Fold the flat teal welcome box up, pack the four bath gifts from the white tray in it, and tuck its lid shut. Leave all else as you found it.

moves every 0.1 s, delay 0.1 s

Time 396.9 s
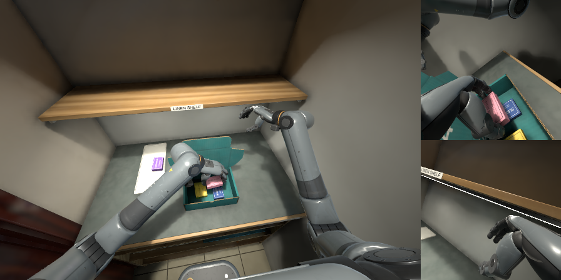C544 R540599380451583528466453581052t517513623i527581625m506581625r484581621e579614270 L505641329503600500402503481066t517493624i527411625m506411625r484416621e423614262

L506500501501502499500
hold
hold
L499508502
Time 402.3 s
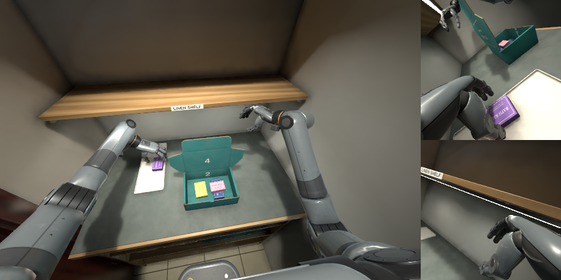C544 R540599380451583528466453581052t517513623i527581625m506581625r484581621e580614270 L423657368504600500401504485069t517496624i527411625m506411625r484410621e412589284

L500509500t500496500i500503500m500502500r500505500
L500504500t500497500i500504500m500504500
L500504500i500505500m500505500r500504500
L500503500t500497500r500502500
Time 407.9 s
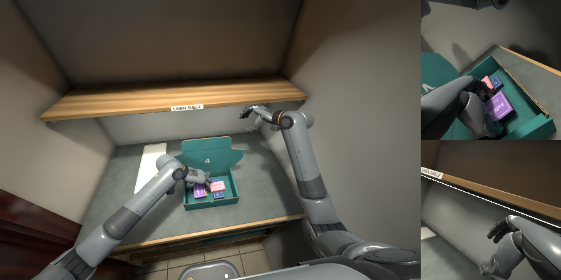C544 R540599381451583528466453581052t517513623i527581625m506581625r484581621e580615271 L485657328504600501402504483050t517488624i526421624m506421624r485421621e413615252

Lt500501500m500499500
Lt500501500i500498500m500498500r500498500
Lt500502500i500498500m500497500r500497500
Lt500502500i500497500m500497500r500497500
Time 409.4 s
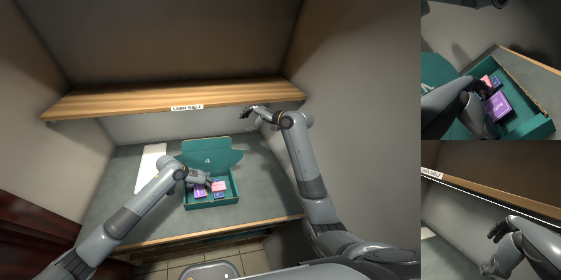C544 R540599380451583528466453581052t517513623i527581625m506581625r484581621e580614270 L485657328504600500402504483067t517495624i527413625m506410624r484412621e413615252

L500469498m500502500
L501456494
L501455493m500501500
L501465496
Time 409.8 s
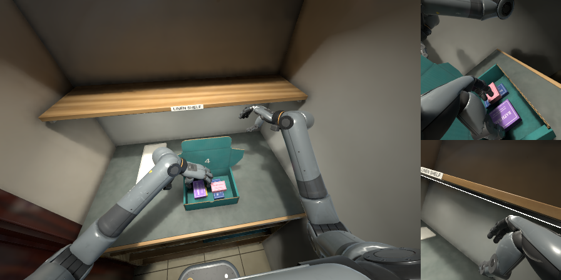C544 R540599380451583528466453581052t517513623i527581625m506581625r484581621e580614270 L486641326504600501402504483066t517495624i527413625m506411624r484412621e410613254

L500479499
hold
L500499500
hold
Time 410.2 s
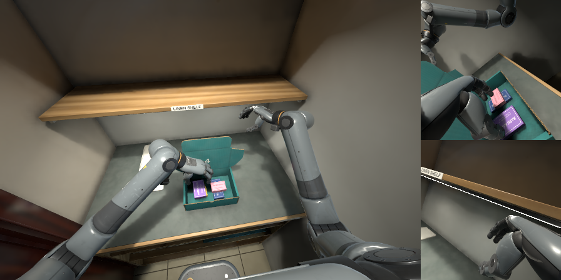C544 R540599380451583528466453581052t517513623i527581625m506581625r484581621e580614270 L486635326504600500402504483066t517495624i527413625m506412624r484412621e410612255

hold
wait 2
B491500500
B477500500
B461500500
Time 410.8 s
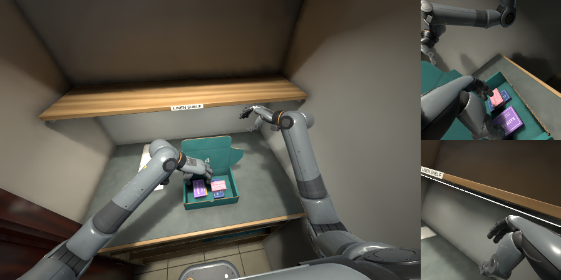C544 R540600380451583527466453582052t517513623i527581625m506581625r484581621e580614268 L486636325504600499402503483066t517495624i527413625m506412624r484412621e410612253

B451500500
B447500500
B450500500
B460500500
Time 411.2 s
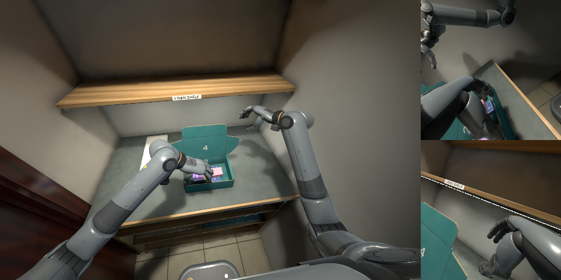C543 R540598381451583529466452581052t517513623i527581625m506581625r484581621e579615272 L486635326504600501402504483066t517495624i527413625m506412624r484412621e410612257

B474500500
B490500500
hold
hold
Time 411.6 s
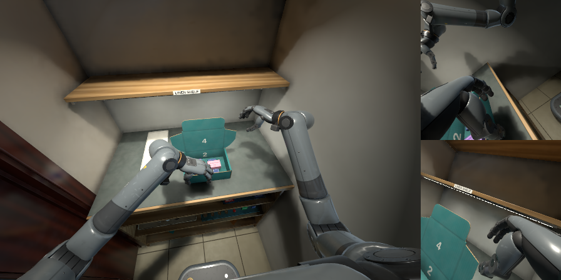C543 R540599381451583528466452581052t517513623i527581625m506581625r484581621e580615271 L486635326504600501402504483066t517495624i527413625m506412624r484412621e410612256

hold
hold
hold
Re508497499
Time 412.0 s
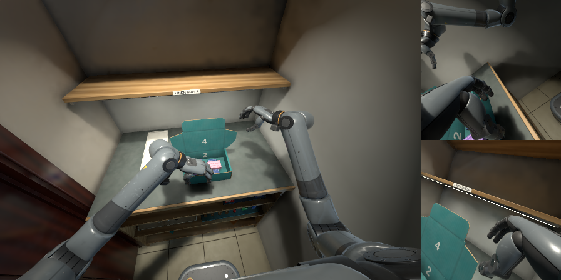C543 R540599381451583528466453581052t517513623i527581625m506581625r484581621e580615271 L486635326504600500402504483066t517495624i527413625m506412624r484412621e410612256

Re521491497
Re529486496
Re530483496
R500500499e529482497
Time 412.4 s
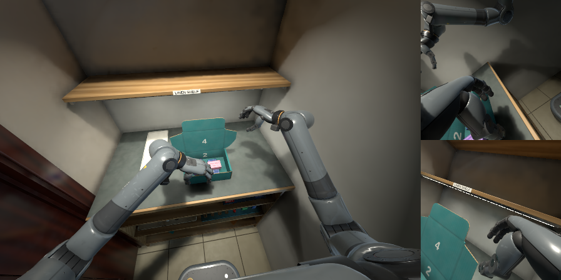C544 R540599380451583528466453581052t517513623i527581625m506581625r484581621e590609269 L486635326504600500402504483066t517495624i527413625m506412624r484412621e410612255

Re525483497
R500501499
hold
hold
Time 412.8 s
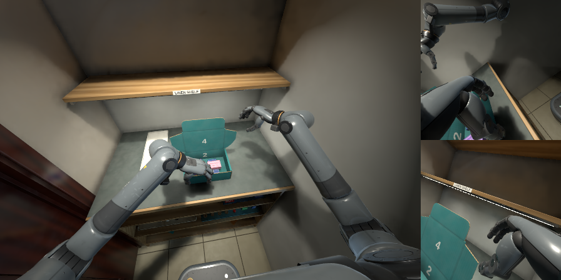C544 R540599380451583528466453581052t517513623i527581625m506581625r484581621e597605268 L486635326504600500402504483066t517495624i527413625m506412624r484412621e410612255

hold
R498499500500501500500t500502500m500499500r500499500 L499499500500499500500t500501500i500501500
R486496502499505497500t500507500i500495500m500495500r500495500 L494497504498495498500t500495500i499507500m500506500r501506500
R471492504498509493500 L488494508497489496500t500489500i499512500m500512500r501511500
R453487506497515489500i500495500m500495500r500495500 L480491513495482493500i499512500m500512500r501511500
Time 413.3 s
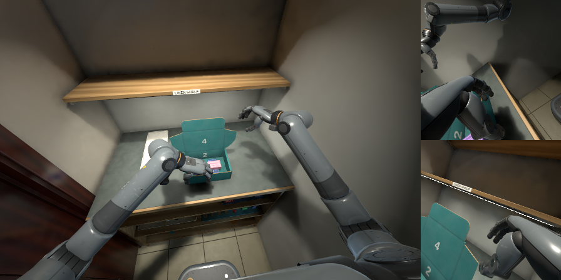C544 R536598381455584529469454583046t517516623i526579625m506579625r485578621e593606272 L484634327505600499403505478061t517493624i527416625m506414625r484415621e409612254

R440484507497519487500t500504500i499494500m500495500r500495500 L474488516493477491500t500490500i499506500m500511500r501511500
R438486505499517489500t500503500i499494500m500495500r500495500 L472486518492475490500t500492500i500505500m500505500r500505500
R444494501500512492500t500503500m500496500 L473485518492475490500t500498500m500504500r500504500
R451504497501506496500t500503499i500496499 L476485518492475491500t500497500
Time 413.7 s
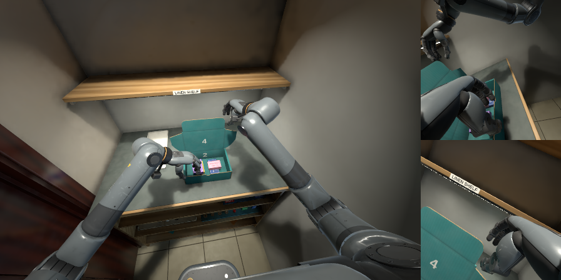C544 R513593383477591534483461591035t517521623i526572625m506572625r485572621e576606287 L474629334520598493417513446038t517481624i526426625m506426625r485426621e409614249

R458509494502502499500t501511498i499493498m500496499r500497500 L478485518493475491500t500497499i500502500
R470509494502501500500t500503500i500498500m500497500 L477485517493475491500t501488498i500506499m500504499
R483505496502500501500t500505499i500496499m500498499r500495500 L476485517492475491500t500497500i500501500m500501500e508505495
R492503498503499501500t500497501i500501501m500499500r500498500 L477485518492475491500t500501500i500499500m500499500
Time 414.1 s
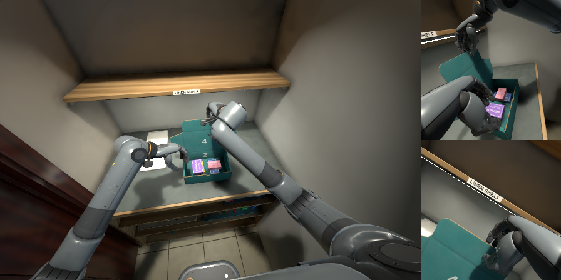C544 R497596382480591537486460590024t517527623i525567624m506569624r485569621e567608288 L464622341537593492445515418028t517475623i526431624m506429624r485428621e411615247

R497502499503499501500t500501501i500496500m500495500r500495500 L478485519493475491500m500498501
R500501500503500501500t500501501m500496501 L479484519493475491500m500499500
R501501500503500500500t500503500i500496500m500496500r500495500 L479484519492475491500
R501501499502500500500t500504500i500496500m500495500r500496500 L479484520492474490500
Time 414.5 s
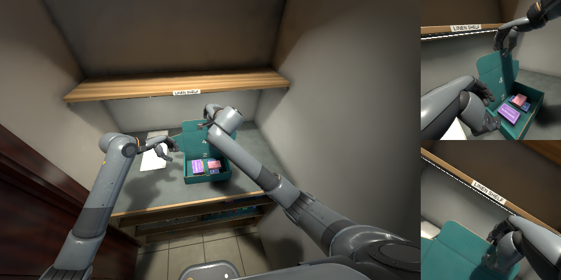C544 R495597381479589541486456588020t517528623i525564624m506565625r486564621e567609287 L454615350552586498482509402033t517478623i526428624m506428625r485428621e414617248

R500500499502500501500t500504500i500496500m500495500r500495500 L479485523493475491500
R500500500503500501500i500496500m500495500r500495500 L482491532495482494500
R500501500503500500500t500504500i500495500m500495500r500495500 L485499540497489496500
R500502500503500500500t500504500i500495500m500495500r500495500 L488505540
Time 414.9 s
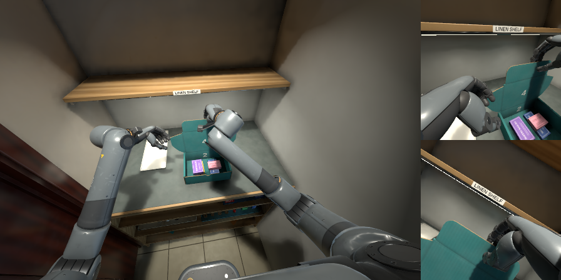C544 R495597381478587545486452587011t517532623i525560625m506559625r486559621e568610285 L446610362561579508513500401033t517478623i526428624m506428624r485428621e416615257

R501502499504500501500t500504500i500495500m500495500r500495500 L491506533
R501502495507500501500t500504500i500495500m500495500r500495500 L495504518
R501501491511500502500t500504500m500495500 L499501505
R502503489513500503500t500507498i500495498m500498499r500496500 L501499499
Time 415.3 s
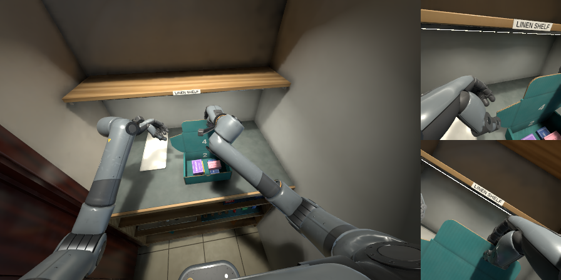C544 R496598380478583552487445582003t517535624i524556625m506554625r487553621e570613279 L443613373561579508515499401034t517478623i526428624m506428624r485428621e417611262

R502504489514500503500t502520492i499489495m500496497r500497499
R502506490514500502500t504530485i499483491m500493495r500495498e503512473
R502507490513501502500t504530485i499483491r500494497e501512472
R502508488514501503500i498481492m500491496
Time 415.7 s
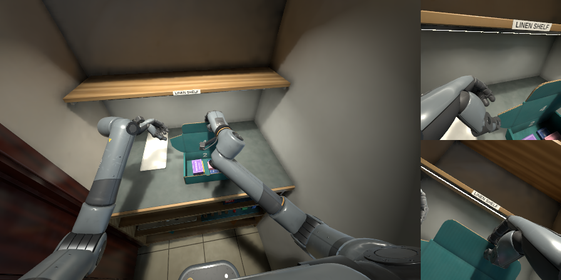C544 R496599376475570567489429569000t517538623i524554624m506553624r487552622e571618269 L443612373561579509515499401034t517478623i526428624m506428624r485428621e417612263

R503510487514500503500t504528487
R503511491512500502500t504527487
R502514496509500501500m500491495
R501518498508501501500e485508476
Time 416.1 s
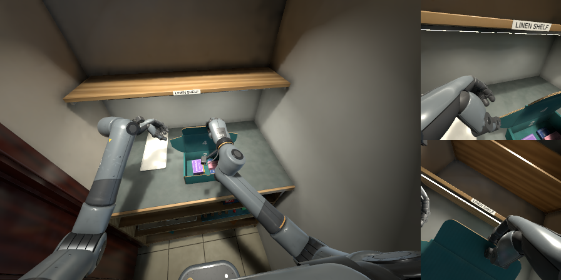C543 R497600372473555579491417555000t517539622i524554625m506553624r487552622e567623256 L443612374561579509515500401034t517478623i526428624m506428624r485428621e417612264

R502522498507501501500e494504481
R502524497506500502500e507500489
R502525496505500502500t503520492i499487494m500493497r500495498
R502525494504500501500t501507497i500496498m500498499r500498499
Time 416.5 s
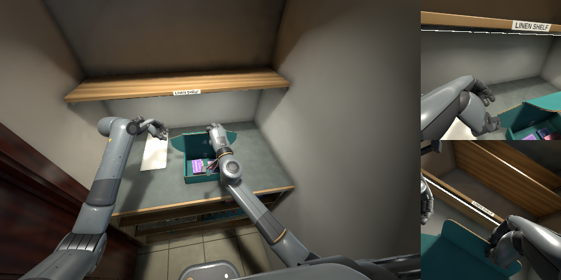C543 R497606369473545585493411545000t517539622i524552624m506553624r487552621e569624251 L443612374561579509515500401034t517478623i526428624m506428624r485428621e417612263

R502523494504500501500t500501499i500502500m500501500r500501500
R502522496503500501500t500501499i500503501m500502500r500502500
R502522499501500501500t501503499
R501521502500499501500t501503499i500501500
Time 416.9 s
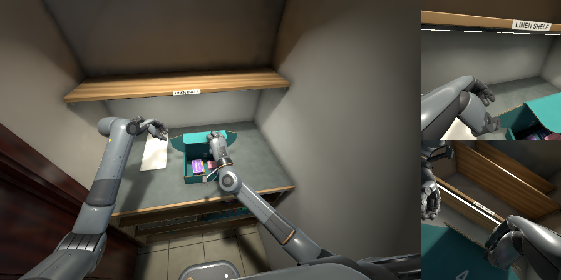C543 R498614366473539588493408539006t516534623i524555625m506558625r487557622e577621253 L443612374561579509515500401034t517478623i526428624m506428624r485428621e417612263

R501519503t501501499i500503500m500499499r500500499
R501516503t501497499i501511500m500504499r499508499
R501511503497500500500t501500499i501507499m500499498r500502497
R500496501492501499500t501495499i501508499m500502497r500504497
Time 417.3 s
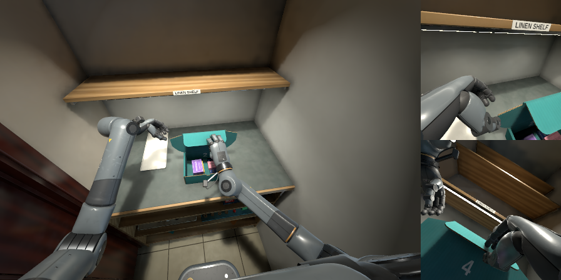C543 R498619366472538588493408538017t517530623i525562625m506566626r486565623e578620255 L443612373561579509515500401034t517478623i526428624m506428624r485428621e416612263

R500481498487502498500t500493500i501506500m500503497r500504498
R501473496487502498500t500492501m500504498r499507500
R503473496490502499500t500489501i501509501m500510499r499507501e460509477
R502476497491501498500t500486501i501512500m500513501r499513501e492501502
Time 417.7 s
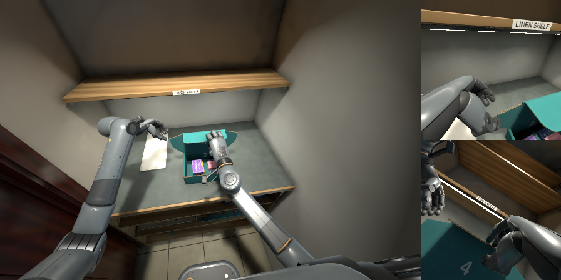C544 R498611364475552581492415552029t517524623i526569625m506570623r485570620e562625242 L443612373561579509515499401034t517478623i526428624m506428624r485428621e417612263

R501480498490501497500t500490500m500510501e513497520
R504480498486501497500r499507500e518495529
R507478496479501496500e516492539
R508478494473500495500i500501500e509490546
